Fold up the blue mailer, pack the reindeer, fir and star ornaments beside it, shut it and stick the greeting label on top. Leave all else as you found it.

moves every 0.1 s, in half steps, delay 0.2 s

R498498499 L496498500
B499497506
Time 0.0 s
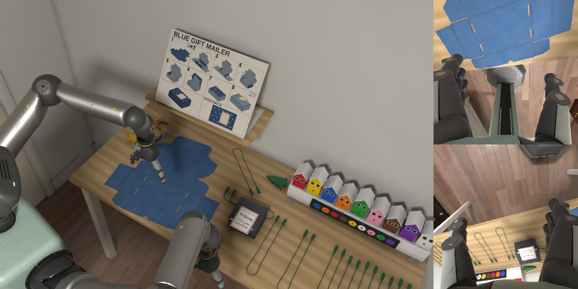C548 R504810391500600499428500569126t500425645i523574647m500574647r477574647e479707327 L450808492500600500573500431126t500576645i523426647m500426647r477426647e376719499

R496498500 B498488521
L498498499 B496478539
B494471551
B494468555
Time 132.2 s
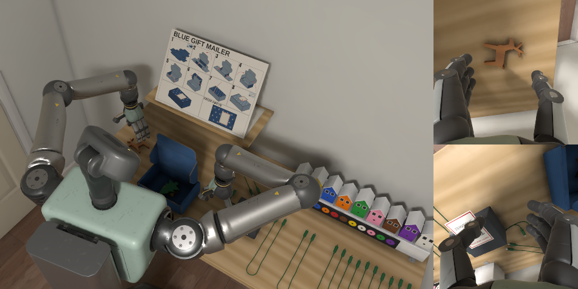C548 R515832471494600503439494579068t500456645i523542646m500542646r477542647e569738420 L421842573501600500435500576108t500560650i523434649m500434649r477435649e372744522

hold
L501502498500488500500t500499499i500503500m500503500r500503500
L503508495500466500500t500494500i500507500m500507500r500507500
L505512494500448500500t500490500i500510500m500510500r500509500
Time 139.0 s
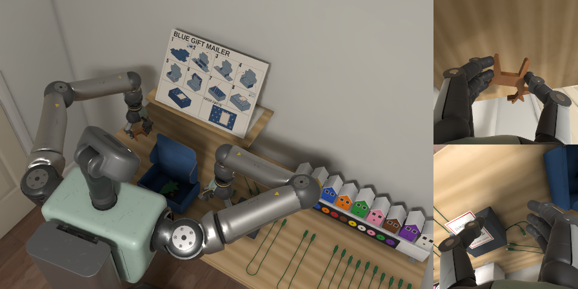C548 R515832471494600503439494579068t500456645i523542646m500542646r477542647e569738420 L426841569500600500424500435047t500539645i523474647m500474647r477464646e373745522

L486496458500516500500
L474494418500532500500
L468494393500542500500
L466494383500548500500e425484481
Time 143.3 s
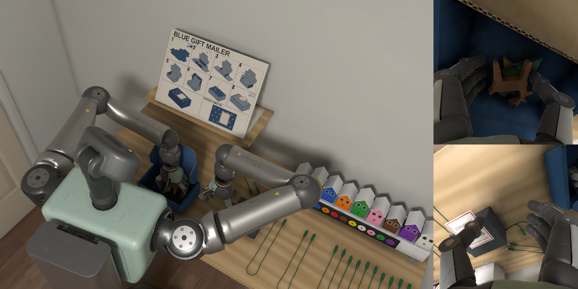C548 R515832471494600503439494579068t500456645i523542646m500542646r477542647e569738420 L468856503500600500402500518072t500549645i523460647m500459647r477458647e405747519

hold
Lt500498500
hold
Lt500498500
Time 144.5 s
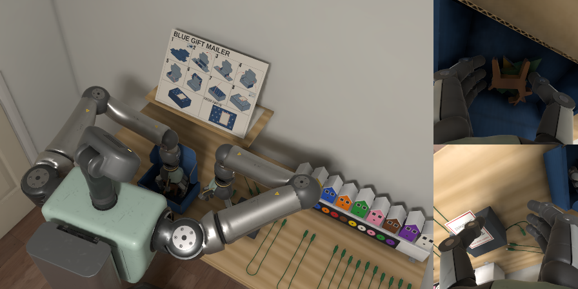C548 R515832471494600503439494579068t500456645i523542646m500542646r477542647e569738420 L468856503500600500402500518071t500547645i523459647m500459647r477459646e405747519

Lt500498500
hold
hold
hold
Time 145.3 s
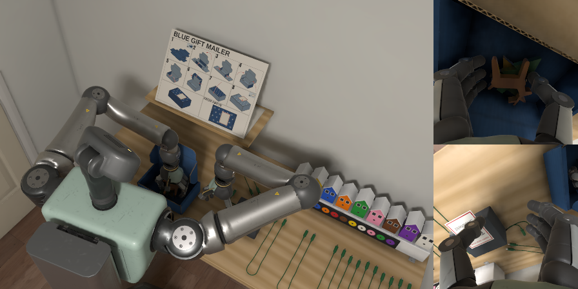C548 R515832471494600503439494579068t500456645i523542646m500542646r477542647e569738420 L468856503499600500402499518070t500546645i523459647m500459647r477459646e405747519

L437424475501538498500t500506500
L417436479498554495500t500502500
L411454492496562489500
L419474504495558487500t500498500
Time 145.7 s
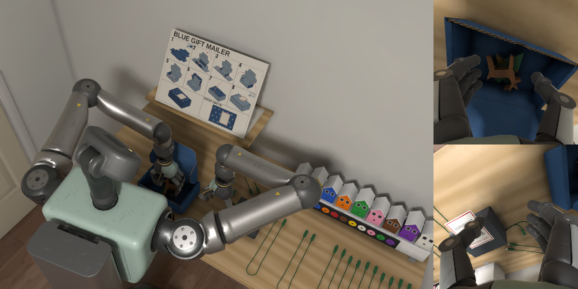C548 R516832471494600503439494579068t500456645i523542646m500542646r477542647e569738420 L462842501501600501406501533085t500553645i523451647m500451647r477451647e396738519

L433486511494550489500
L462494506496530494500
hold
hold
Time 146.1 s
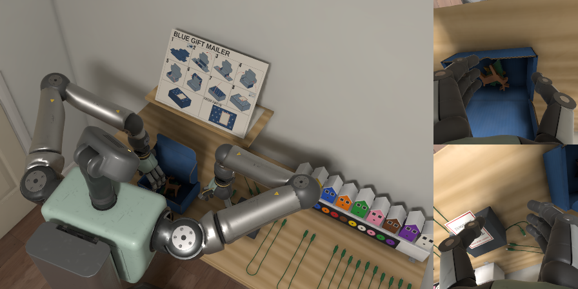C548 R515832471494600503439494579068t500456645i523542646m500542646r477542647e569738420 L445835501509600496428509569085t500553645i523450647m500450647r477450646e371734519

L501500498500500500500
hold
hold
hold
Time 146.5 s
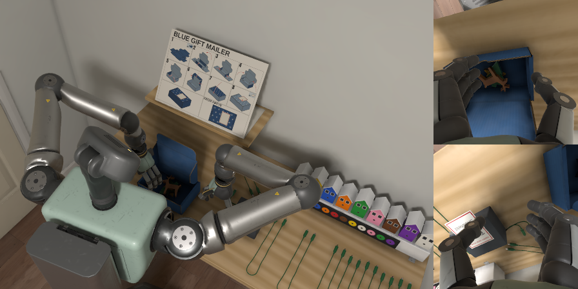C548 R515832471494600503439494579068t500456645i523542646m500542646r477542647e569738420 L444835501510599495431510572085t500552645i523450647m500450647r477450646e369735519

hold
B498503498
B494512493
L496498498 B488524486
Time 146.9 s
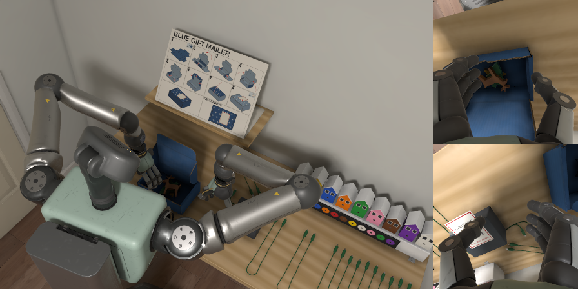C548 R515832471494600503439494579068t500456645i523542646m500542646r477542647e569738420 L443835502510599495431511572085t500552645i523450647m500450647r477450646e369735519

B481536479
B476546474
B473553471
B473554470
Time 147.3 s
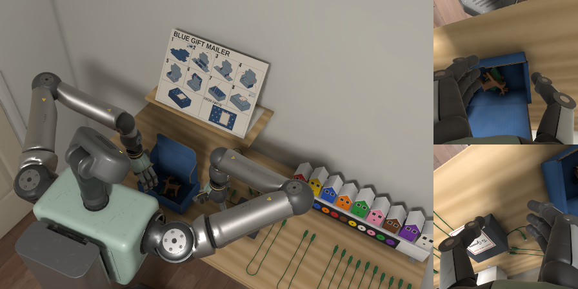C548 R509832467494600503443494582068t500456645i523542646m500542646r477542647e560738414 L438835500509599494434510574085t500552645i523450647m500450647r477450646e363735520

B474552470
B477546473
B481538477
B486528483
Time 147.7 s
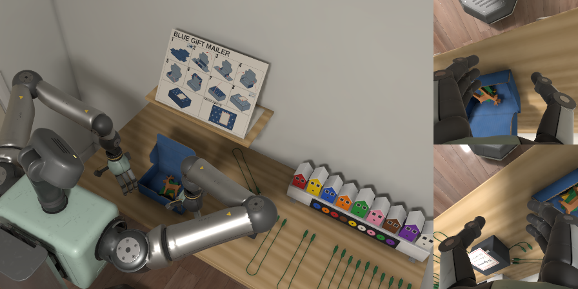C548 R487832457495600504450494586068t500456645i523542646m500542646r477542647e535738400 L420835496509599494441511580085t500552645i523450647m500450647r477450646e348735523

B492516491
hold
hold
hold
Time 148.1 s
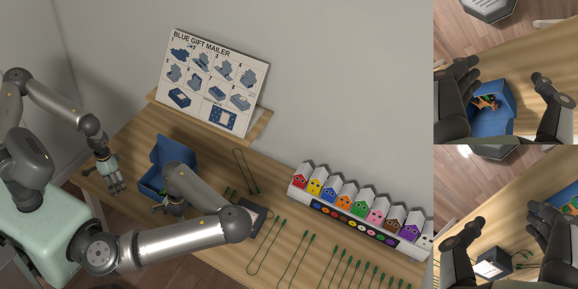C548 R475832453495600504455494589068t500456645i523542646m500542646r477542647e520738393 L410835496509599493445511583085t500552645i523450647m500450647r477450646e341735526

hold
hold
hold
hold
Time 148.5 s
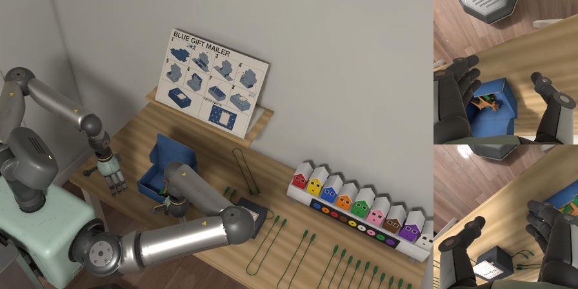C548 R477832453494600504455494589068t500456645i523542646m500542646r477542647e521738393 L412835496508599493445510583085t500552645i523450647m500450647r477450646e341735526

hold
hold
hold
R502462523503522508500t500503500i500497501m500497501r500497500 L506498534481498484500t500497500i500502500m500502500r500502500
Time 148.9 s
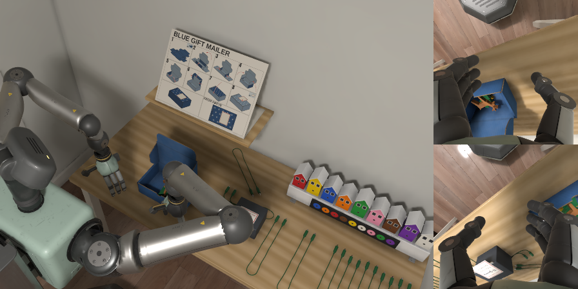C548 R476832453495600504455494589068t500456645i523542646m500542646r477542647e520738393 L411835496509599493445511583085t500552645i523450647m500450647r477450646e341735526

R508426550505546518500t500506500i500493501m500493501r500494500 L514496570459494470500i500501500m500501500
R507406565505556522500t500510500i500490500m500490500r500490500 L513496590450492461500t500493500i500503500m500503500r500504500
R506404569505558522500t500512500i500489500m500489500r500489500 L513498594449492459500t500499500i500501500m500502500r500501500
R507406571505558522500t500512500i500488500m500488500r500488500e491474505 L516498593449492459500t500497500i500502500r500502500
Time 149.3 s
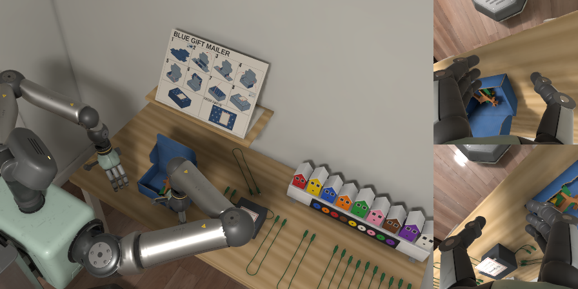C548 R478824458489599507471490595063t500458645i523539647m500540647r477540647e520736391 L413835502519596479445528579082t500551645i523451647m500451647r477451646e328741527

R503416574505554522500t500512500i500493500m500489500r500489500e489474519 L518498590450492461500t500502500i500501500r500499500
R489430585503544521500t500504499i500497499m500498499r500497499 L518498590451492462500t500501500
R476448595502534519500t500501500i500498500m500499500r500499500 L522500590450490461500
R465462605501524516500t500503500i500496500m500498500r500497500 L537504586448488465500
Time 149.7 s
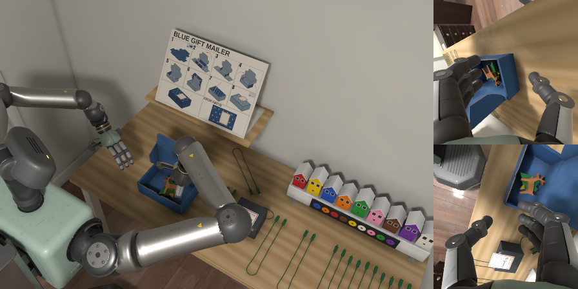C548 R478804474478596518515485598038t500471645i523527647m500526647r477527647e519731391 L417834522547572448456570556078t500548645i523452647m500452647r477453646e316755527

R460472605500518513500t500505499i500498500m500498500r500497500 L555508576448488469500
R461478599500516513500t500509498i500496499m500495499r500495499e468492584 L572510560451486477500e609598493
R464478591502514514500t500502500i500499500m500498500r500499500e465494576 L585512544455484483500e616598479
R464478587503514512500t500499500m500499500e464498574 L588512525461486489500e619590467
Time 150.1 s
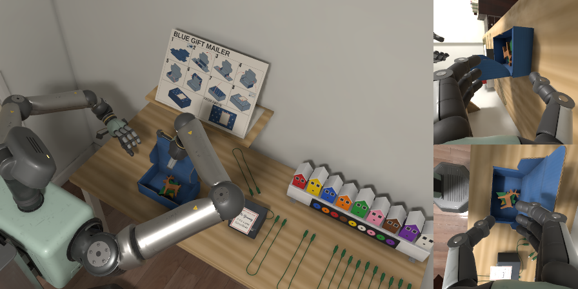C548 R472795497471593523537488592032t500474645i523524647m500524647r477524647e514729408 L425835541566533432475594521079t500549645i523453647m500452647r477452646e330772529

R465480585501514512500t500498501e462502573 L583514507468490492500e620578456
R467486582502512510500e458506571 L574514492477492494500
R473504571501508507500e462510564 L562516476
R482512553 L547510469
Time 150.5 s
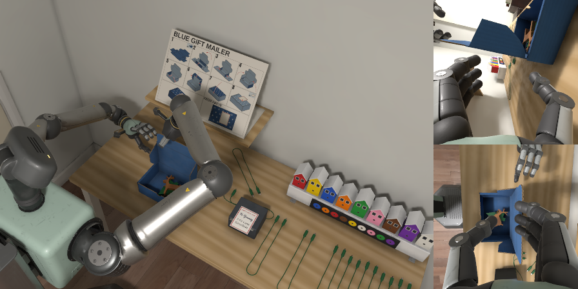C548 R464791517465590527547492588028t500477644i523523647m500522646r477523647e506727423 L442838549574506433484598491079t500549645i523453647m500452647r477452646e353790523

R491508524502502501500 L524502478
L506496487500498500500
hold
hold
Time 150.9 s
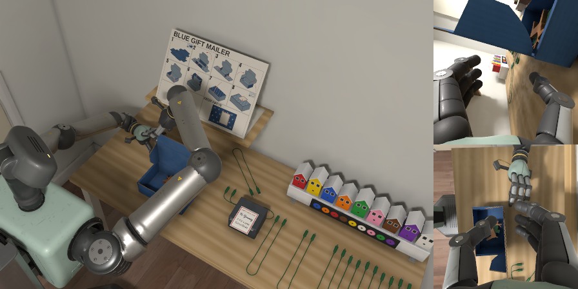C548 R460793529463588528551494586028t500476645i523523647m500522646r477523647e499729433 L452841545576501435486598486079t500549645i523453647m500452647r477452646e364795518

hold
hold
hold
L497494492
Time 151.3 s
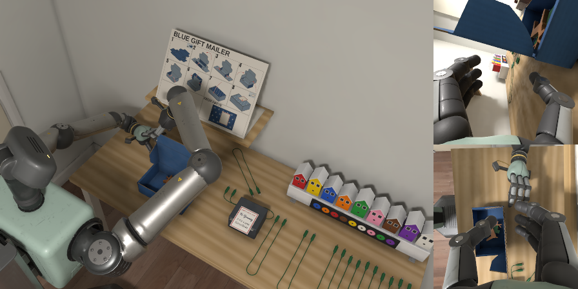C548 R460793529463588529551493586028t500476645i523523647m500522646r477523647e500729433 L452841545576501435486598486079t500549645i523453647m500452647r477452646e362794518

hold
hold
hold
R499510497t500501500i500499500r500499500 L516498479497500501500
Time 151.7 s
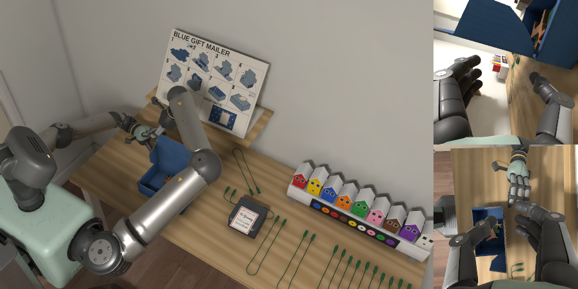C548 R460793529463588529551493586028t500476645i523523647m500522646r477523647e500729433 L452841544576502435486598486079t500549645i523453647m500452647r477452646e361794519

R498522495t500505500i500495500m500496500r500495500 L536498466497500503500
R501528494 L544500458497500503500
R501528494t500505500i500495500m500496500r500495500 L540500461495500502500
R498526495t500505500i500494500m500496500r500495500 L525500465
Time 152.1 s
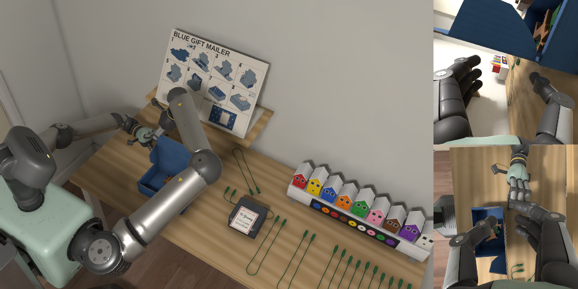C548 R460795529463588529551493586027t500477645i523522647m500522646r477522647e500730433 L456841541576501435485598484079t500549645i523453647m500452647r477452646e362794518

R497520497500502500500t500505500i500495500m500496500r500495500 L508498473
R497512497t500505500i500494500m500496500r500495500 L498496486499498502500
Rt500505500i500494500m500496500r500495500 L496496494
Rt500505500i500494500m500496500r500495500 L497498497500500500500
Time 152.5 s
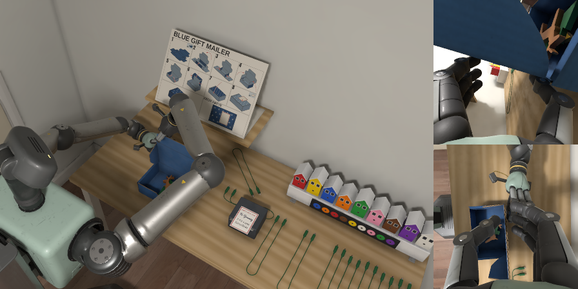C548 R460801528463588529552493585016t500483645i523515647m500517646r477515647e502734433 L463841535576500435484597482079t500549645i523453647m500452647r477452646e362795518

R500500496503500499500t500505500i500494500m500496500r500495500
R493500486517500492500t500505500i500494500m500496500r500495500
R485500475530500483500t500505500m500496500r500494500
R481500469540500476500t500505500i500499499m500496500e536504446
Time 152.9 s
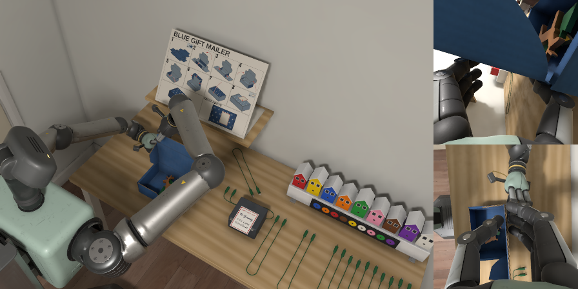C548 R460802528464588530552493585006t500488645i523509647m500512646r477510647e502734432 L462841534576500435483597481079t500549645i523453647m500452647r477452646e361796518

R481506469545500475500t500500499m500495500r500499499
R482510472545500475500t500501499i500498499m500499500r500498499
R485512475545500475500t500509496i500493498m500496498r500494498
R486516478545500475500t500516492i500489496m500493496r500491496e522530473
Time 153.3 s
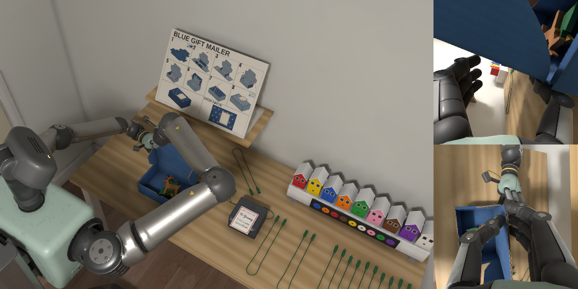C548 R457803524478582553548461579001t500491646i523507647m500509647r477506647e510736421 L462841534576500435484597481079t500549645i523453647m500452647r477452646e360796518

R486520478543500474500t500521489i500486494m500488494r500489495e517536482
R488524479543500474500t500519490m500487494r500489495e517554486
R491526482542500476500t500517491m500486494e519568482
R495526487533502480500
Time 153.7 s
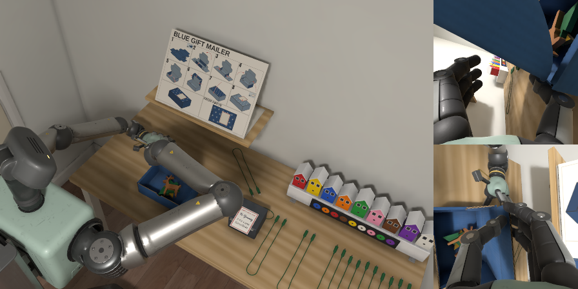C548 R454805520492562578537429560000t500494644i523506647m500510647r477505646e515741414 L462841534576500435484597481079t500549645i523453647m500452647r477452646e361796518

R496526494524502482500m500484493
R497526497520502485500e509576486
R500528496519500487500t500516491i500487494m500487494e503586488 L498498499
R503530499518500484500e496586500
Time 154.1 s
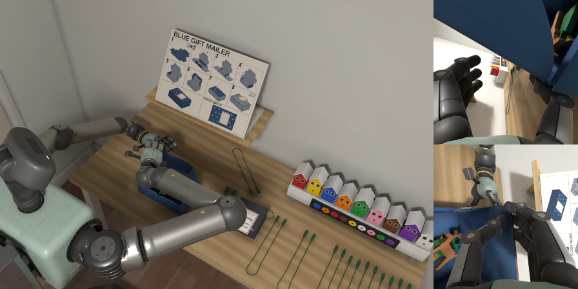C548 R452807517499541591526412540000t500495643i523507647m500511647r477505646e519754411 L462841534576501435484597481079t500549645i523453647m500452647r477452646e361796518

R505530503518502484500e487586514
R508532502520504485500e479592517
R508534502521504483500e475590515
R509534500524504481500e470598508
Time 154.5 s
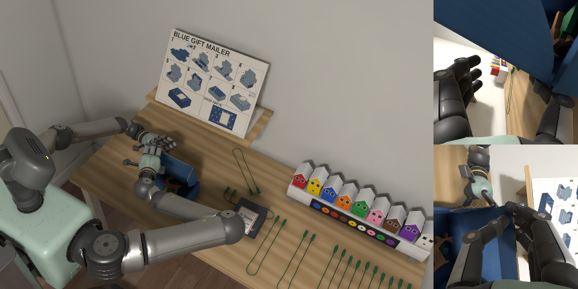C548 R451809516502524597516404524000t500497643i523508647m500513647r477506647e518771410 L462841534576500435484597481079t500549645i523453647m500452647r477452646e361796518

R507534499530504479500
R508528497523504484500m500487495r500485493 Lt500501499
R505516498510504492500
R503508499
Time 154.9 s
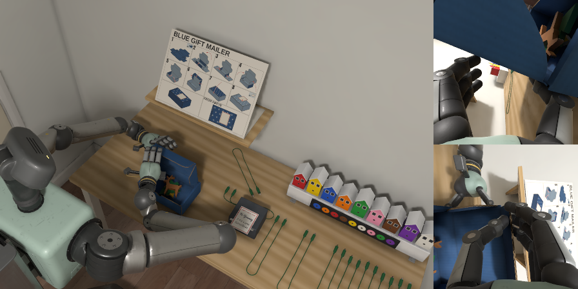C548 R451814516504505600503400505000t500497643i523507647m500512647r477508648e513790411 L462841534576500436484597481079t500549645i523453647m500452647r477452646e361796518

hold
R501508498t500514492i500489495m500490496r500486493
R501520489t500506497i500496498m500496499r500494498 L500498491511504494500t500501500
R499534479t500499500i500501500m500501500r500501500e492536474 L500496485524506487500
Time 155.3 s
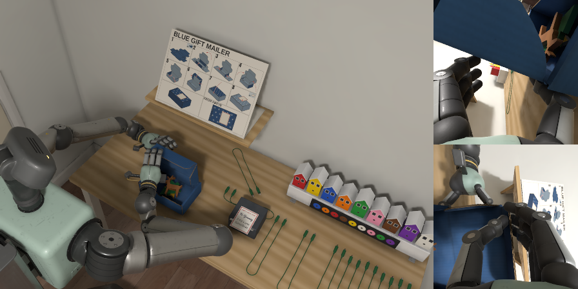C548 R452815515505500600500400500000t500496643i523507647m500511647r477509648e511794412 L462841534576500436484597481079t500549645i523453647m500452647r477452646e361796518

R494540471491502505500e495534469 L499494482527508484500
R487536467480500510500t500499500i500501500r500498499 L494496484526510486500
R481532469477500511500t500499500i500501500m500500499r500495498 L492498488526510488500
R479536468477500511500t500498500i500503500m500501499r500495498 L492500488526510488500
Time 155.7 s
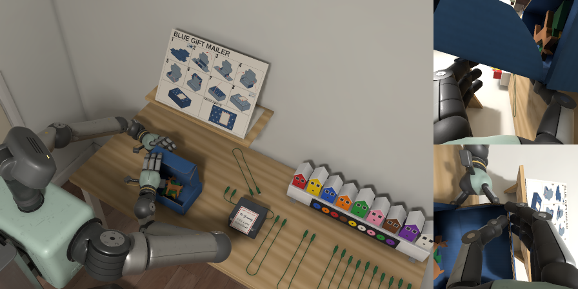C548 R451820511506502600502400502001t500495643i523508647m500514648r477515650e510799407 L462841532574504433491600496079t500549644i523453647m500452647r477452646e360794519

R479540468479500512500t500493500i500507500m500504499r500496497 L493500486526510488500t500501501
R480540471479500512500t500488500i500509500m500508499r500497496 L493500486527510488500
R481542474479500512500t500483499i500511499m500510499r500498495 L493500486529510489500
R483544475478498514500t500484500i500511499m500511500r500497494e508486497 L492502485530510487500
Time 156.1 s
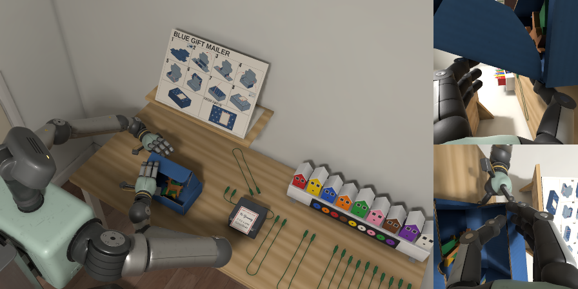C548 R447826504505518598511402518007t500491644i523510647m500516647r477525651e511800405 L461841529569511429501599516079t500549645i523452647m500452647r477452646e359790521

R483550475475498515500t500487500i500512499m500511500r500497494 L492504485532510488500
R484552477470500517500t500489501i500512500m500511500r500498495 L492504483534510489500
R488538483477500511500t500489501i500512500m500511500r500502497 L493502486526508492500
Rm500507500r500504499
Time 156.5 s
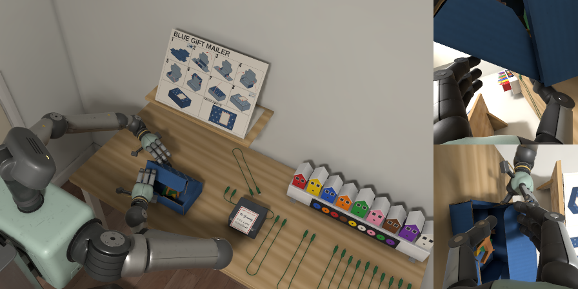C548 R443835498502534594520408533035t500475644i523523646m500527646r477531646e512799403 L460841527565522427512592538079t500549645i523452647m500452647r477452646e357784524

Rm500503500r500505501
Ri500502500m500499500r500504502 Lt500501499
Rr500504503 Li500500499
R503504499501496503500m500498501r500505504 L501500494503500499500
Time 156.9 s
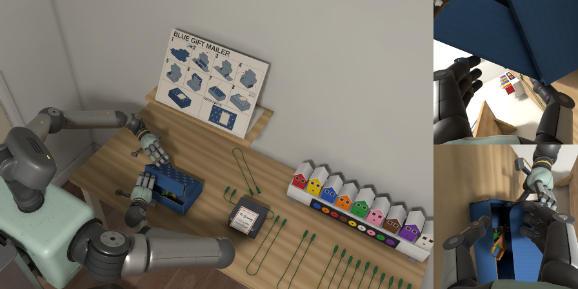C548 R442840496501543590525413542054t500465645i523534646m500537646r477531642e513797403 L459842526564528428517586548080t500550645i523452647m500452647r477452646e355780525

R504508495501494503500m500498500r500504503 L504500491505500498500
R502512496498496504500r500505503 L502500490510500498500t500499500
R499518497497498503500m500499500r500505503 L500502491513502495500i500500501
R496520498495498502500r500505502 L498502490516504494500
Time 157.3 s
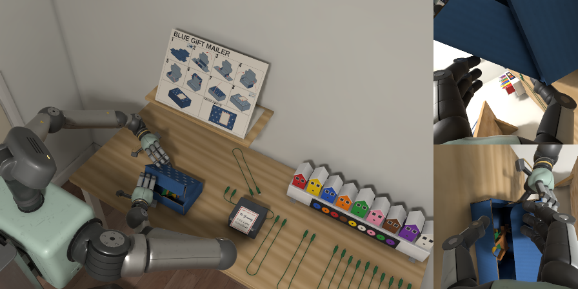C548 R442840495498543590525413542053t500464645i523534646m500535647r477532645e514795400 L460842525564529429517585550081t500551645i523452646m500452647r477452646e355780525

R496522498495498502500r500505502 L496504489518504495500
R495522497497498503500r500505501 L497504488522504495500t500499500
R494524495497500503500 L495506487525504494500t500498500
R492524494497500501500r500506501e498502508 L495506487525504494500
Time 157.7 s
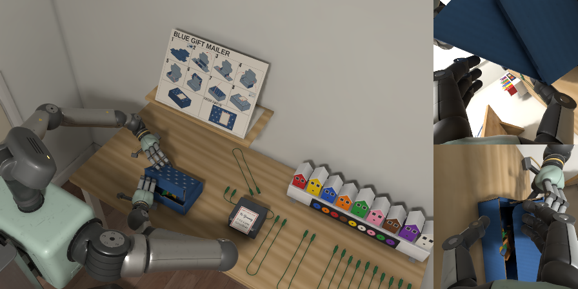C548 R442844494497547588527415546052t500464645i523534646m500534647r477533647e515794399 L460842524563534431521578558080t500550645i523452646m500452647r477452646e353776527

R492522494497498501500 L497506488522504495500
R495514497r500507501 L498504490515502496500
hold
Rr500508501 L498502495502500501500t500499501
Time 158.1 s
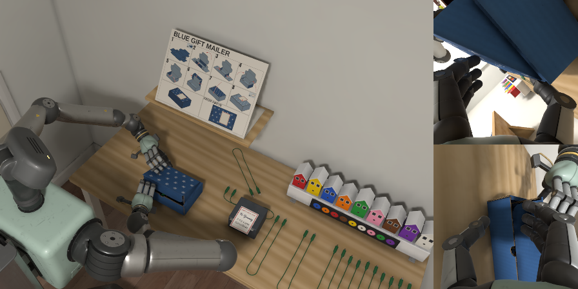C548 R441849492496549587529417548052t500464645i523534646m500534647r477533647e514796400 L459843523563543435526566570080t500550645i523452647m500452647r477452646e352770528

hold
hold
R493488492r500508501 L500504496504502500500
R484472477r500509501 L502504496507504499500t500498500i500501500
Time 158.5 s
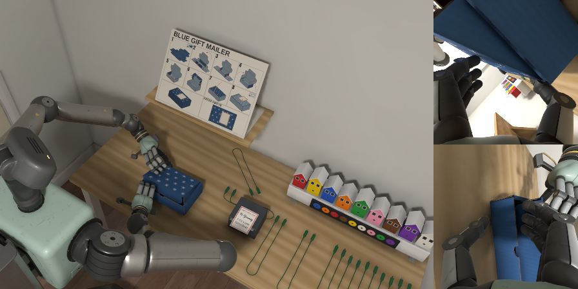C548 R440850491496549587529417548052t500464645i523534646m500534647r477533647e514796400 L459844523563545437527564572080t500550645i523452647m500452647r477452646e351769528

R484458477r500508500 L501506494512504497500
R491450487r500499499 L500506491518502495500
R495464496r500495499 L498506490522502495500i500503501
R496486498r500494499 L497506492524502496500
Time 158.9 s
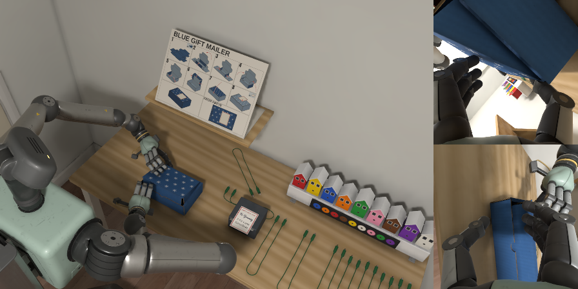C548 R438845488495549587529417548052t500464645i523534646m500534647r477540648e514797398 L459844522562548437529560575079t500549645i523451646m500452647r477452646e352768528

R498498499500500500500 L499506493522502495500i500503501
Rr500498500 L499506493520502494500t500500499i500503500
L497506492519500493500i500503500
L496506494517500492500t500501500i500503500
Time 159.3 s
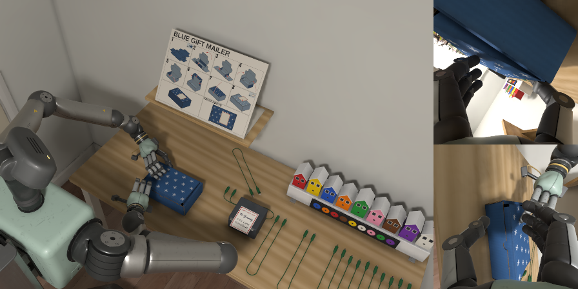C548 R438840488495549587528417548052t500464645i523534646m500534647r477535646e515795398 L459846521563555445533546583078t500548645i523452647m500452647r477452646e351762529

L497504497510500493500
L499500497
hold
Li500502500
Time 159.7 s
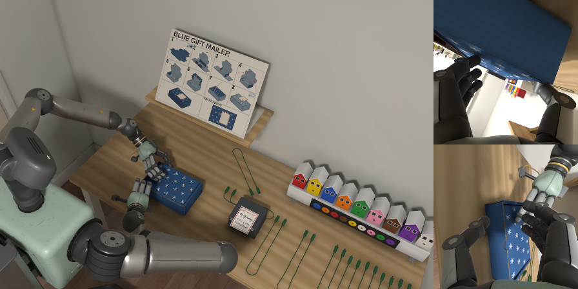C548 R438840488495549587528417548052t500464645i523534646m500534647r477534647e515795398 L459847520565558451535535587079t500549645i523453647m500452647r477452646e349760529

hold
hold
hold
R495498497
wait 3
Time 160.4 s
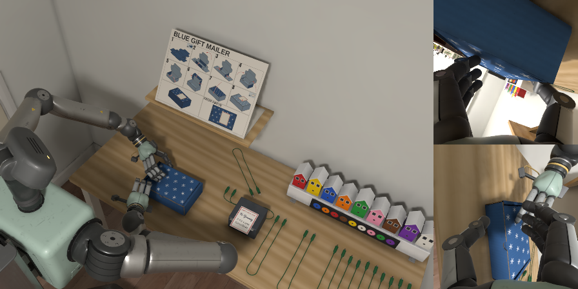C548 R438840488495549587528417548052t500464645i523534646m500534647r477534647e515795398 L459847520565558451535535587079t500549645i523453647m500452647r477452646e349760529

R533488495t500503500i500498500m500497500r500497500e526448477 L485492513t500497500i500503500m500502500r500503500
R570478493t500505500i500495500m500495500r500495500 L469482528502500501500t500494500i500506500m500506500r500507500e472496503
R592476483501502498500t500505500m500495500r500495500 L463474536507500503500t500491500i500509500m500509500r500510500e468488503
R596478474502502496500t500505500i500496500m500495500r500495500 L466474531510502507500t500490500i500511500m500511500r500511500
R600484460504504495500t500504499i500499500m500498500r500498500 L478476523518506513500t500491500i500512500m500511500r500511500
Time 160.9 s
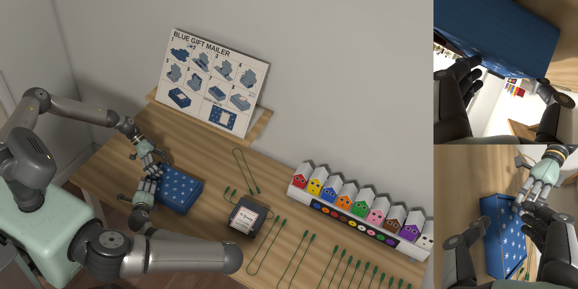C548 R446838488496549587528417548049t500466645i523533646m500532647r477532647e519786392 L456846524565558451535535587076t500547645i523455647m500454647r477455646e346760529

R598492446506508492500t500510498i500496500m500495499r500495499 L490484513526508521500t500491500i500512500m500512500r500512500e529448494
R595496438507510490500t500501500i500498500m500499500r500499500 L497486507531508523500t500490500i500512500m500512500r500512500e537454491
R594498436507510490500 L497490505530508525500t500488500i500512500m500512500r500512500e538456489
R590498438507510490500 L498490504528508524500t500488500i500512500m500512500r500512500e549458485
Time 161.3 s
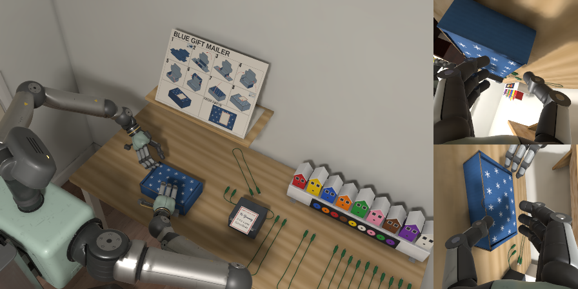C548 R467835479501547588527415545039t500471645i523529646m500528647r477528647e522774367 L450842529557570457535526590053t500537645i523468647m500467647r477467647e345751529

R592498439508510488500 L498490504529508522500t500488500i500505500m500506500r500505500e550460483
R590498438508510488500 L498490504529510522500t500492500i500505500m500506500r500505500e550466482
R591500437507512490500 L498490504531510523500t500494500i500503500m500504500r500504500e557468478
R589498437507512490500 L498490504529508522500t500499500i500501500m500502500r500501500e557472476
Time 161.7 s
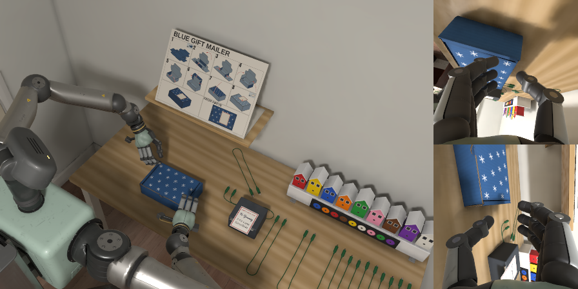C548 R488834466510542590523411538038t500471645i523528646m500527647r477527647e515767343 L450840531541587472537513592028t500525645i523481647m500480647r477480647e353741526

R591500437507510490500 L498492504529508522500t500491497i500505498m500505498r500505499e559474472
R592506444507508490500e476478467 L498492504529508522500t500498500i500501500m500501500r500501500e563474468
R593512453503506493500 L497492503529508522500t500496498i500502499m500503499r500502499e565474464
R583520464502504496500 L498492504527508522500t500492497i500504499m500505499r500504499e560484466
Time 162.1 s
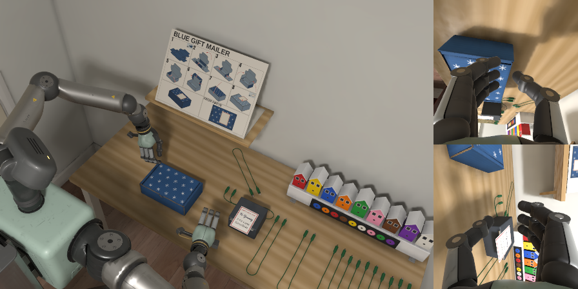C548 R509834451521536591520407532038t500471645i523528646m500527647r477527647e505762327 L450838532523597490543499590018t500520645i523484647m500483647r477483646e365735521

R564518477 L497494503524506520500t500501500i500499500m500499500r500499500e549500474
R533512491 L497494501515502511500t500502502r500499501
R509502500 Lt500504502m500497501
hold
